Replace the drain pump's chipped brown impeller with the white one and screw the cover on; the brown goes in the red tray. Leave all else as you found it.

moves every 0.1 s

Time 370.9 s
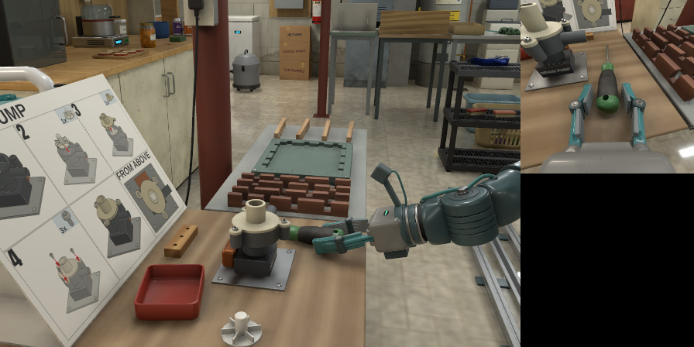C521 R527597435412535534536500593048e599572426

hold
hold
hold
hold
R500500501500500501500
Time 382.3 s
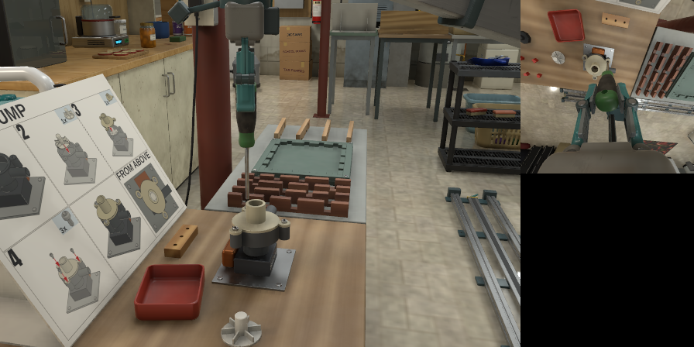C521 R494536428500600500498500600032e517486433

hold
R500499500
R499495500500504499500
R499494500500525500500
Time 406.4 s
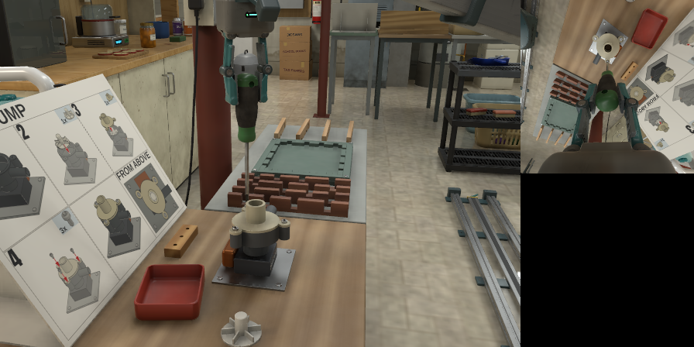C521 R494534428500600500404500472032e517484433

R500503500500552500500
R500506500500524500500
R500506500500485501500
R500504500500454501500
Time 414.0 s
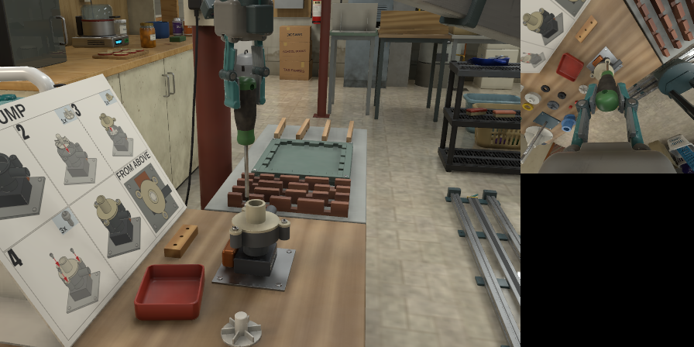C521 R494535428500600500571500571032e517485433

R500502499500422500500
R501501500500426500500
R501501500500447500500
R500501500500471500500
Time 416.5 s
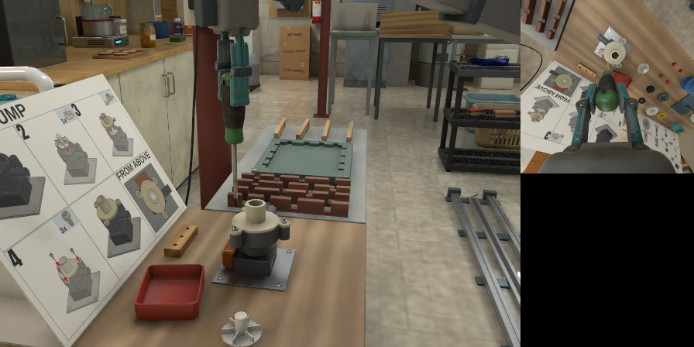C521 R490533420500600500536500407032e513483426

R499501488500571500500
R500501488500571500500
R500501488500571500500
R501501488500571500500
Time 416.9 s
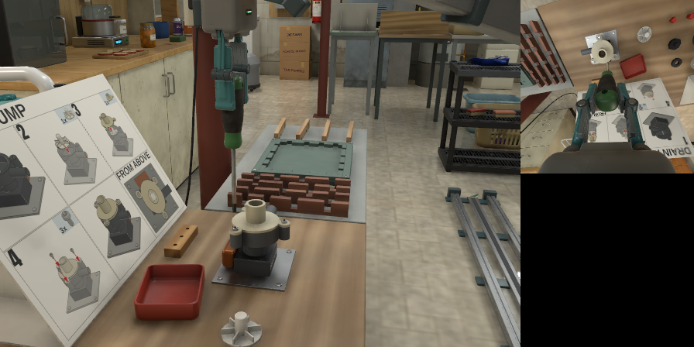C521 R490533416500600500456500410032e513483423

R501502488500572500500
R501502489500572500500
R501502489500571500500
R501502490500571500500
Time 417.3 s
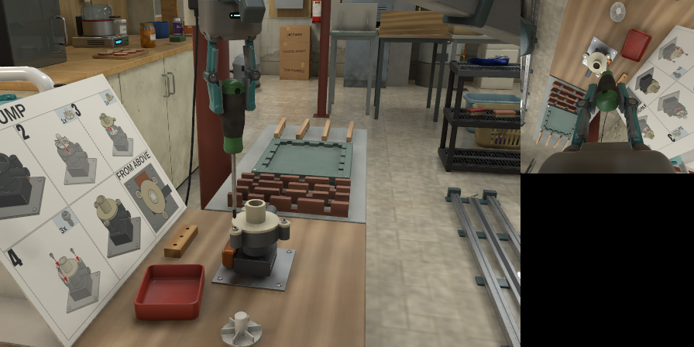C521 R490534412500600500404500472032e513484419

R501502491500571501500
R501502493500572501500
R501501494500572500500
R500501496500572500500
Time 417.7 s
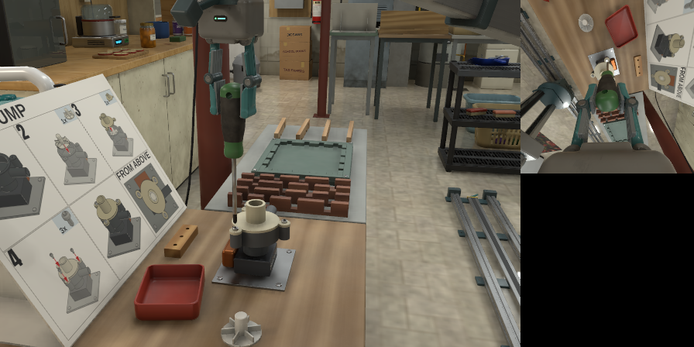C521 R490535410500600500415500552032e514484417

R500501497500568500500
R500505498500549500500
R500508499500523500500
R500508500500486500500
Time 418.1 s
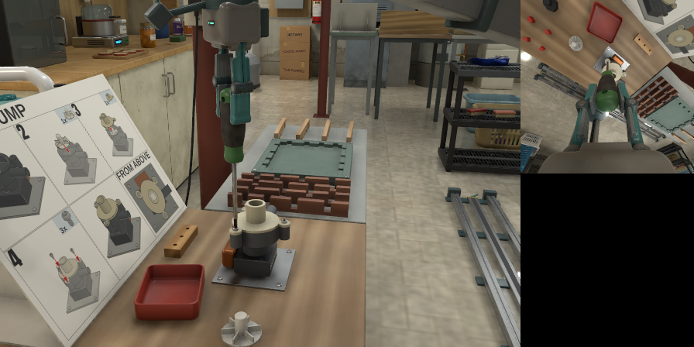C521 R490536409500600500451500587032e513486416

R500504500500457500500
R500503501500437500500
R500503501500429500500
R500504501500427500500
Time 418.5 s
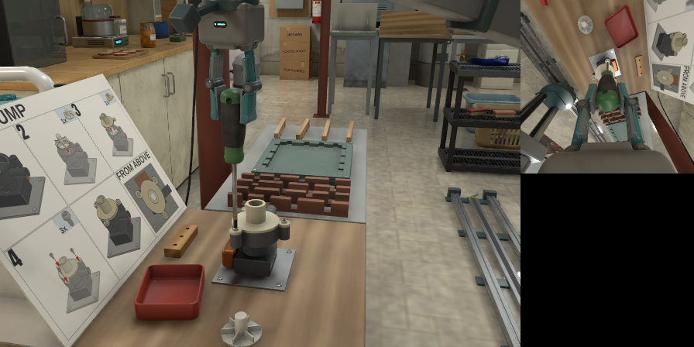C521 R491536409500600500411500546032e514486416

R500503501500426500500
R500503501500427500500
R499503501500427500500
R499502501500427500500
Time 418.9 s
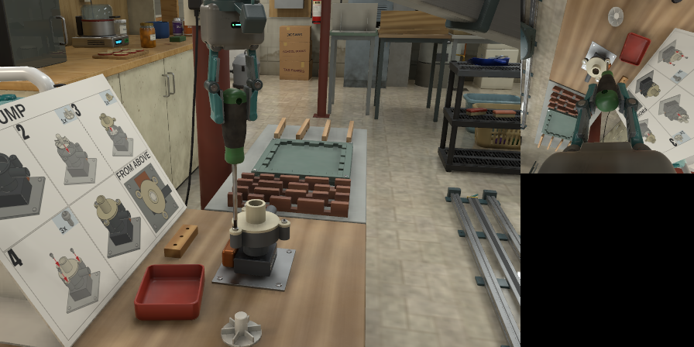C521 R491536410500600500411500455032e514486417

R499502501500426500500
R499502501500426500500
R499503500500427500500
R499502500500427500500
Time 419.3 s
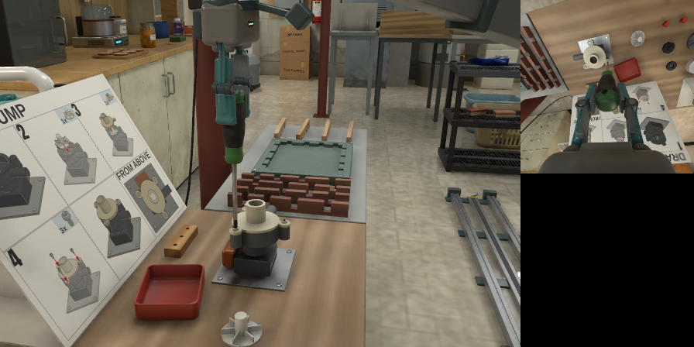C521 R490536410500600500475500403032e514486417

R499502500500427500500
R499502500500426500500
R499503500500427500500
R499502500500427500500
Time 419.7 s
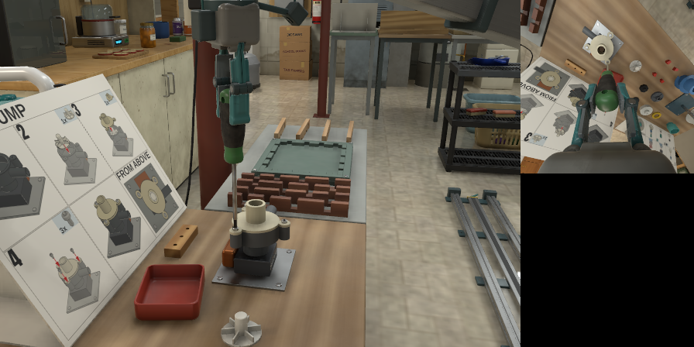C521 R490536410500600500555500417032e513486417

R499502499500427500500
R499503499500426500500
R499503499500426500500
R499503499500426500500
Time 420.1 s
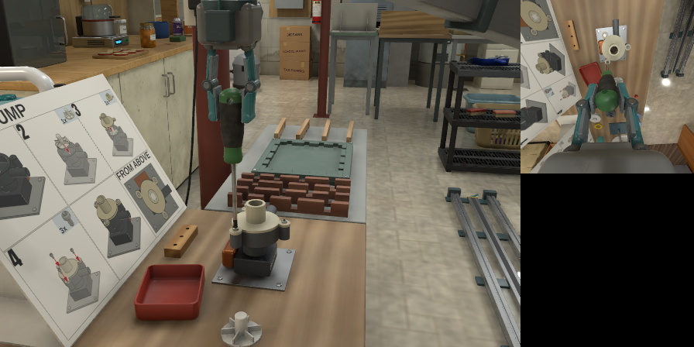C521 R490536409500600500599500486032e513486416

R500503499500427500500
R500503499500427500500
R500503499500427500500
R500503499500427500500
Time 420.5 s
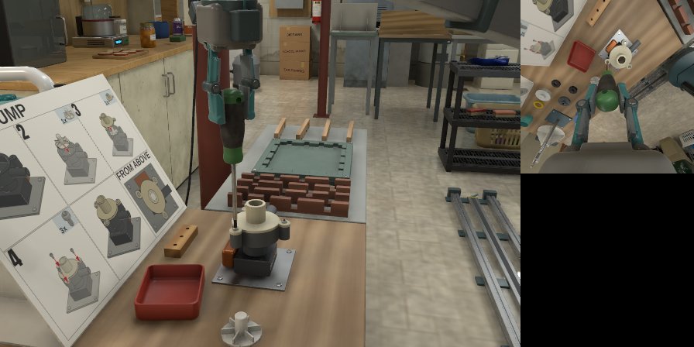C521 R490536409500600500576500565032e513486416

R500503500500427500500
R501503500500427500500
R501503500500430500500
R500503500500450500500
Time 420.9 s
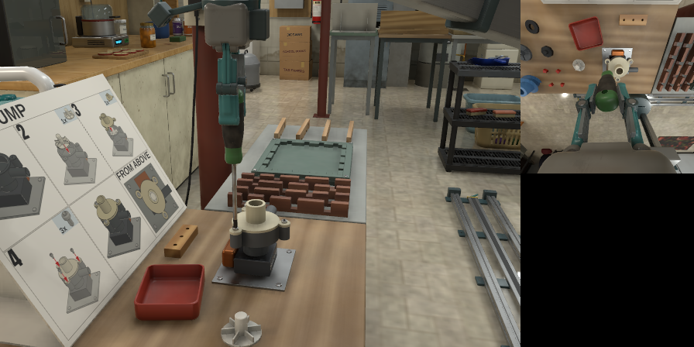C521 R490536409500600500505500600032e513486416

R500503500500472500500
hold
hold
hold
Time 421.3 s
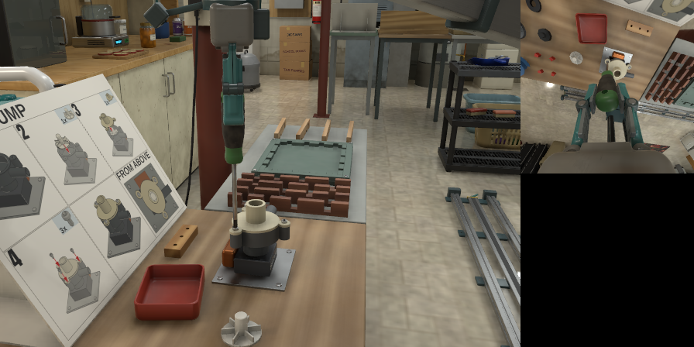C521 R490536409500600500490500599032e514486416

hold
R499498500
R499495500500504500500
R499494500500525500500
R499495500500549500500
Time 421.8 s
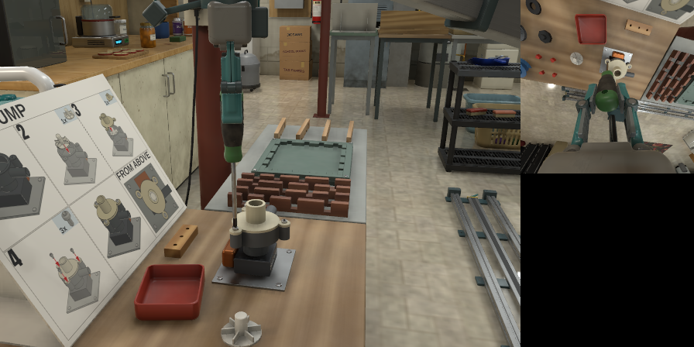C521 R490535409500600500497500600032e513485416

R500498500500567500500
R499500501500574500500
R500499501500576500500
R500499501500577500500
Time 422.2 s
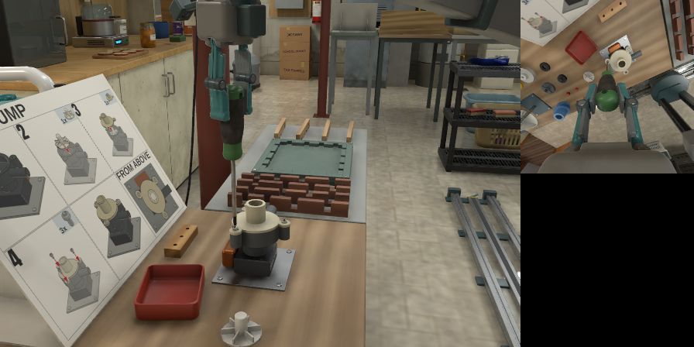C521 R490535409500600500570500571032e513485416

R500499501500577500500
R500500501500577500500
R500500501500577500500
R500500501500577500500
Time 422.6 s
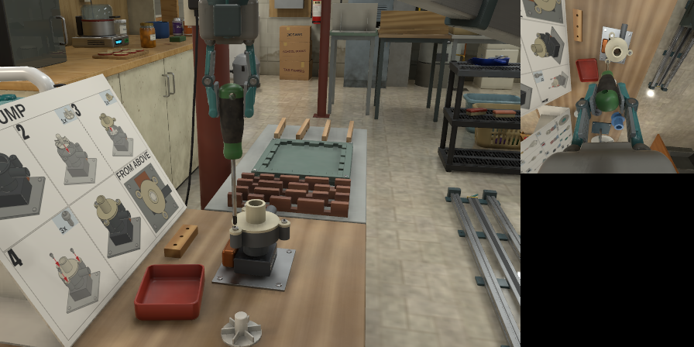C521 R490535410500600500599500490032e513484416

R500500501500576500500
R500500501500576500500
R500500500500577500500
R501500500500577500500
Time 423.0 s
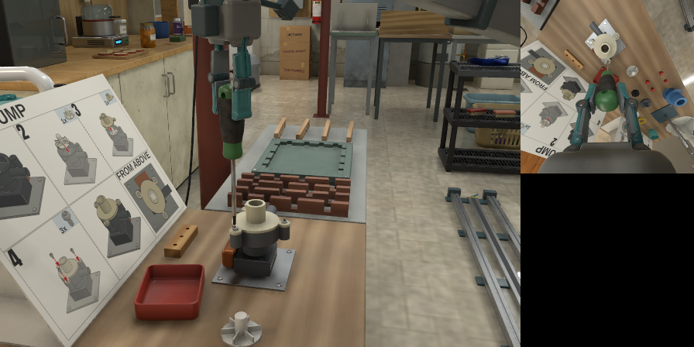C521 R490535410500600500555500417032e513485417

R501500500500577500500
R501499500500577500500
R501499500500577500500
R501499500500577500500
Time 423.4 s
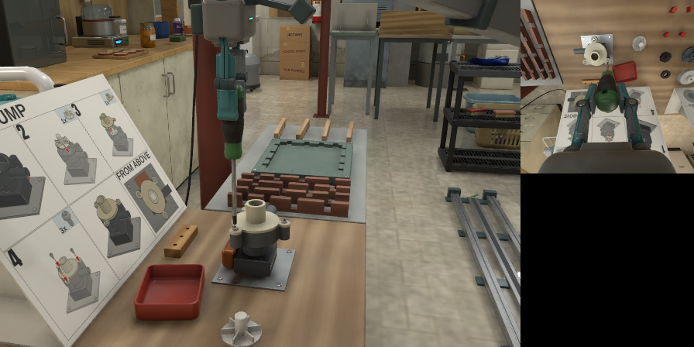C521 R490535410500600500469500405032e513484416

R501500499500577500500
R501500499500577500500
R500500499500577500500
R500500499500573500500
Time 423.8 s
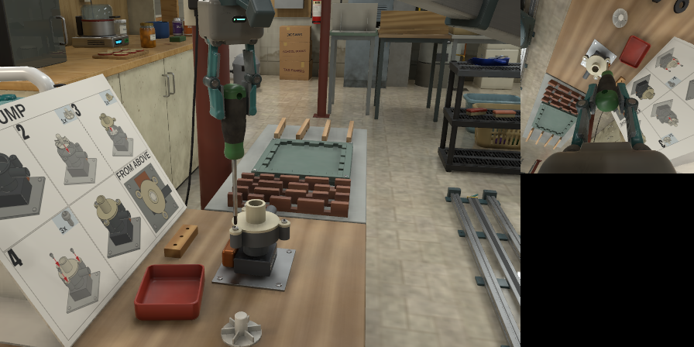C521 R491535409500600500407500464032e513484416

R500504500500552501500
R500507500500524501500
R500506500500485500500
R500503500500454500500
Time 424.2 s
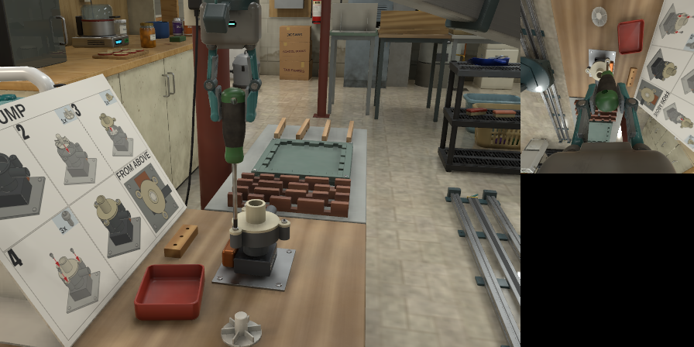C521 R491536409500600500400500502032e514486416

R500502501500433500500
R500502501500426500500
R499502501500423500500
R499502501500423500500
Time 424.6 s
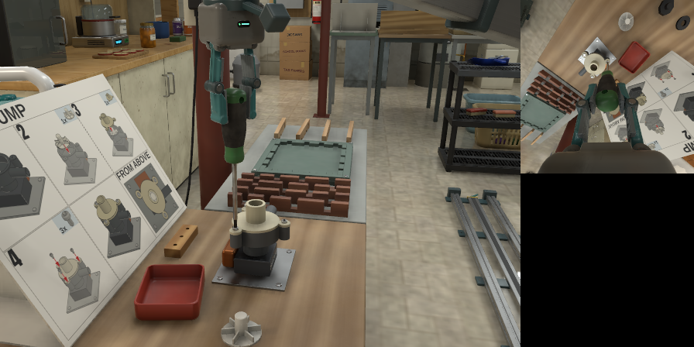C521 R491536410500600500429500430032e514486417

R499502501500423500500
R499502500500423500500
R499502500500422500500
R498502500500422500500
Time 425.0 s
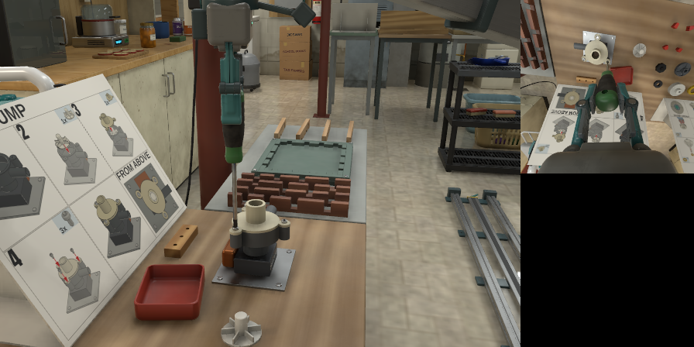C521 R490536410500600500510500400032e513486417

R499502500500422500500
R499502499500423500500
R499502499500423501500
R499502499500423501500
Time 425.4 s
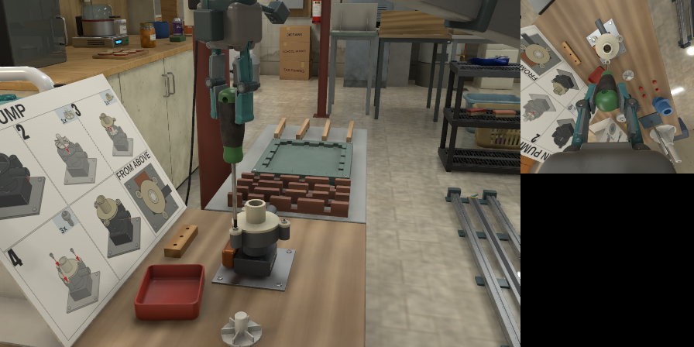C521 R490536410500600500584500445032e513486417

R499502499500423500500
R499502499500422500500
R500502499500422500500
R500502499500422501500
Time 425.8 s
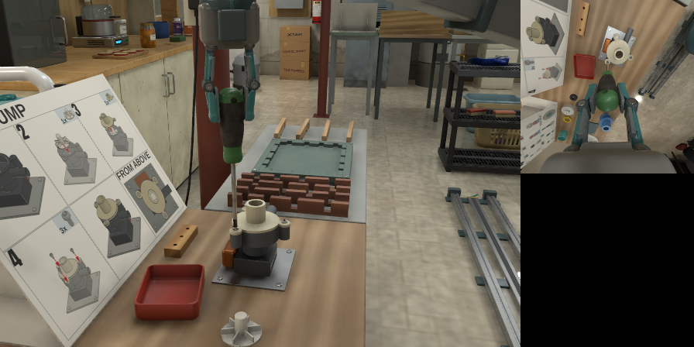C521 R490536409501600500595499531032e513486416

R501502499500423501500
R500502499500423500500
R500502500500423500500
R500502500500427500500
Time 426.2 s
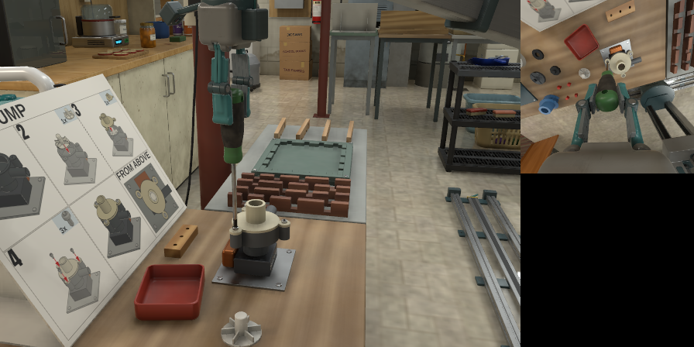C521 R490536409500600500536500593032e513486416

R501502500500447500500
R500502500500471500500
hold
hold
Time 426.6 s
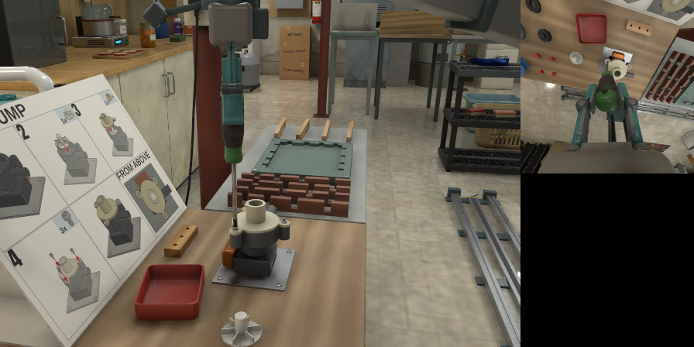C521 R490536409500600500490500600032e513486416

hold
hold
R500498500
R500495500500504500500
R500494500500525500500
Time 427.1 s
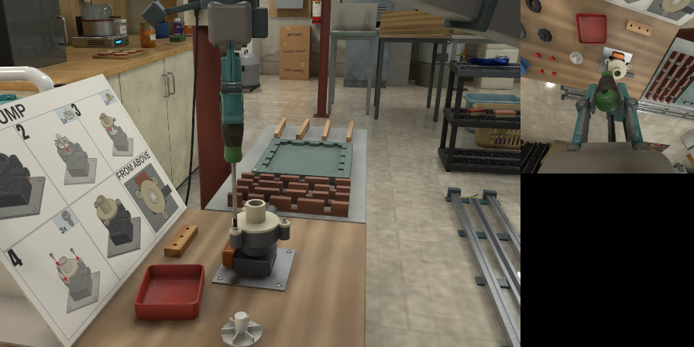C521 R490535409500600500492500600032e513485416

R500495500500549501500
R500498500500567500500
R499500500500574500500
R499500501500576500500
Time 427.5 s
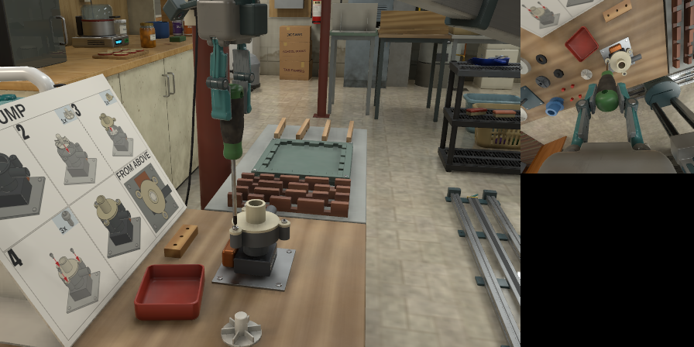C521 R490535409500600500553500585032e513484416

R499500501500577500500
R500500501500577500500
R500499501500577500500
R500499501500577500500
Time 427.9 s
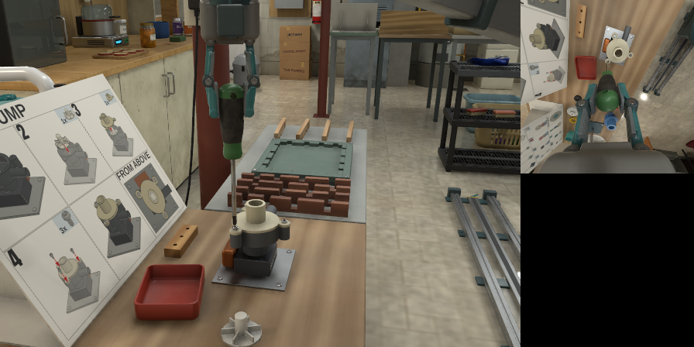C521 R490535409500600500600500501032e513484416

R500499501500577500500
R501500501500577500500
R501500501500576500500
R501500500500576500500
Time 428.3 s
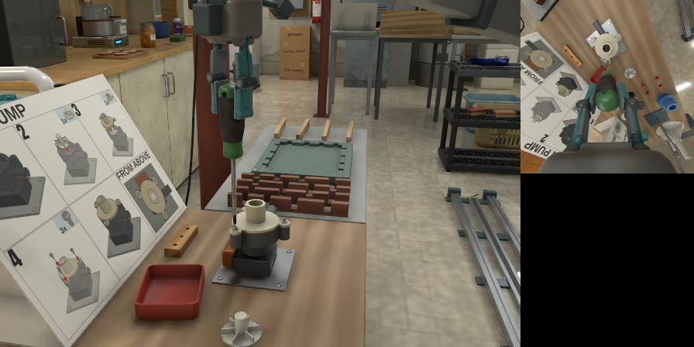C521 R490535410500600500564500423032e513484417

R501500500500577500500
R501500500500577500500
R501500500500577500500
R501500500500577500500
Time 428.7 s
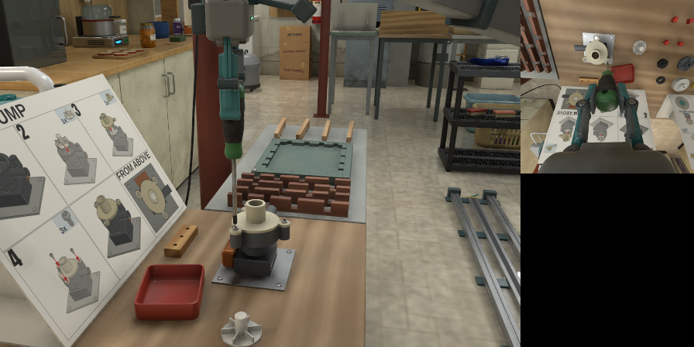C521 R490535410500600500480500402032e513484416

R501500500500577500500
R501499500500577500500
R500499499500577500500
R500499499500577500500
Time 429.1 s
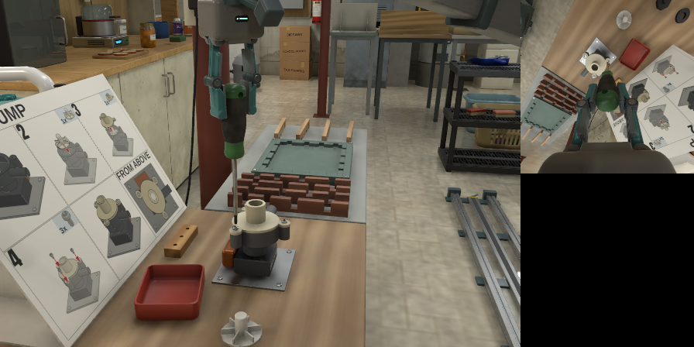C521 R491535410500600500411500454032e514484416

R500500499500573500500
R500504499500552501500
R500507500500524501500
R500507500500485500500
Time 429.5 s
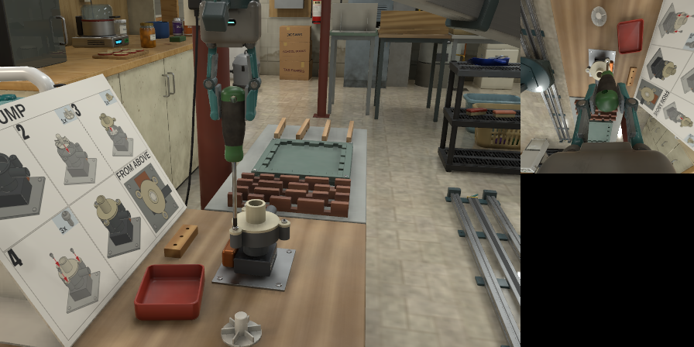C521 R491536409500600500400500506032e514485416

R500503501500454500500
R499503501500433500500
R499502501500425500500
R499502501500423500500
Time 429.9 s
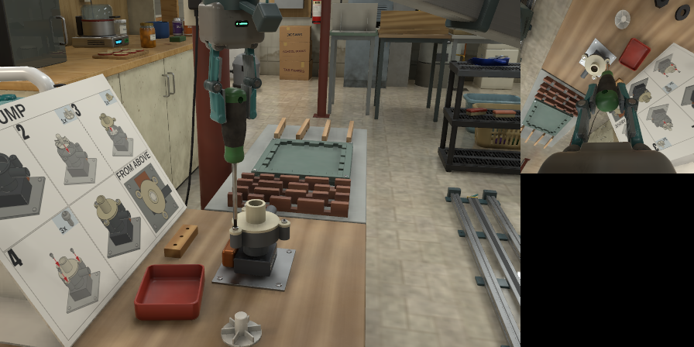C521 R491536410500600500421500438032e514486417

R499502501500423500500
R499502500500423500500
R499502500500423500500
R499502500500422500500
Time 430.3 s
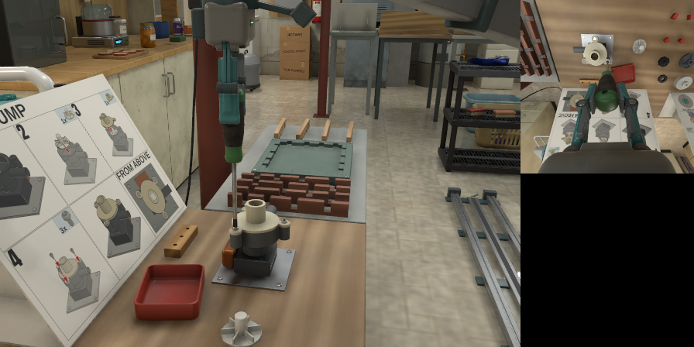C521 R490536410500600500498500400032e513486417

R499502500500422500500
R499502500500422500500
R499502500500423500500
R499502499500423500500
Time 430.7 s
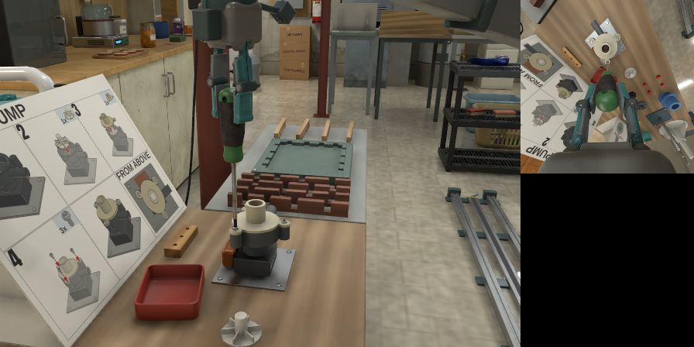C521 R490536410500600500577500436032e513486417

R499502499500423500500
R499502499500422500500
R500502499500422501500
R500502499500422501500
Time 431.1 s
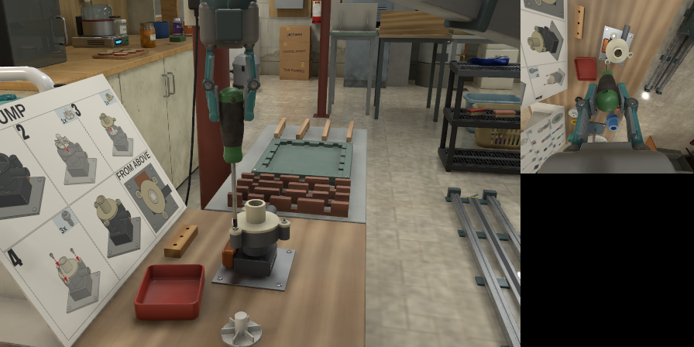C521 R490536409500600500598500520032e513486416

R500502499500423501500
R500502499500423500500
R500502499500423500500
R500502500500422500500
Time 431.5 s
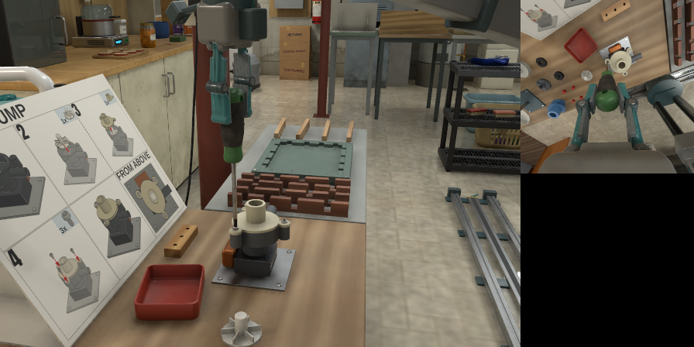C521 R490536409500600500546500589032e513486416

R501502500500426500500
R500502500500447500500
R500502500500471500500
hold
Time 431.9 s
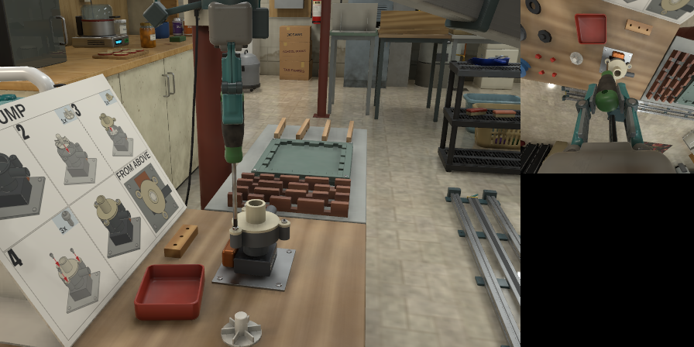C521 R490536409500600500491500600032e513486416

hold
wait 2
R500498500
R500495500500504500500
R500494500500525500500
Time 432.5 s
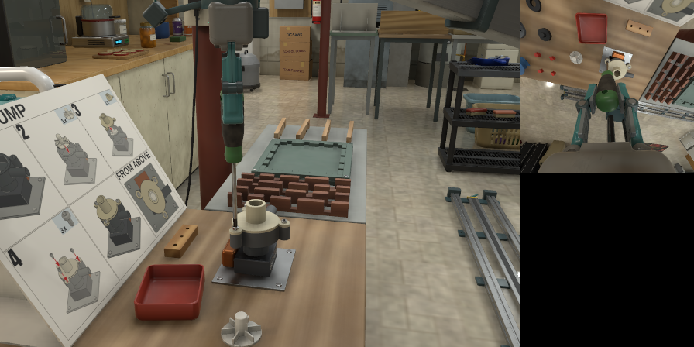C521 R490536409500600500490500600032e513485416

R500495500500549500500
R499498500500567500500
R499500500500574500500
R499500501500576500500
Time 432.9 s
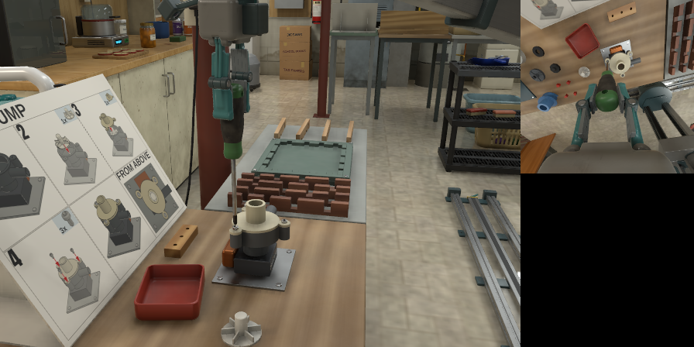C521 R490534409500600500552500585032e513484416

R500500501500577500500
R500500501500577500500
R500499501500577500500
R500499501500577500500
